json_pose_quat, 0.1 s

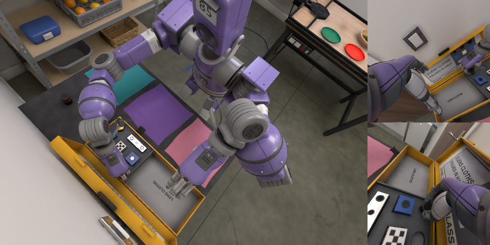R 582 35 885, 0 1 -100, 25 97 0, 19, tips 15 29 124, 23 63 125, 6 63 125, -10 43 55. L 493 212 1151, 0 0 -100, -100 0 0, 96, tips 15 12 123, 21 -106 124, 4 -106 125, -13 -107 122. Base. Camera 641 188 1663, -44 -13 -89, -64 73 21
{"right": {"position": [0.582, 0.035, 0.885], "rotation": [0.003, -0.124, -0.992, -0.002], "gripper": 0.019, "thumb": [0.015, 0.029, 0.124], "index": [0.023, 0.063, 0.125], "middle": [0.006, 0.063, 0.125], "ring": [-0.010, 0.043, 0.055]}, "left": {"position": [0.493, 0.212, 1.151], "rotation": [0.001, -0.707, 0.707, -0.001], "gripper": 0.096, "thumb": [0.015, 0.012, 0.123], "index": [0.021, -0.106, 0.124], "middle": [0.004, -0.106, 0.125], "ring": [-0.013, -0.107, 0.122]}, "base": [0.000, 0.000, 0.000]}

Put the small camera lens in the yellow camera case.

{"right": {"position": [0.582, 0.035, 0.882], "gripper": 0.004, "thumb": [0.016, 0.042, 0.120], "index": [0.022, 0.056, 0.123], "middle": [0.006, 0.056, 0.122]}}
